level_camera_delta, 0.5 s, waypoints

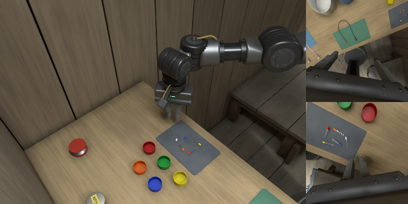R 38 656 560, 0 100 0, -98 0 20, 16. L 337 439 235, 0 100 0, -7 0 100, 110. Camera 1531, -3 73 68, 100 5 0

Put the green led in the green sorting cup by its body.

R501543499496493500500
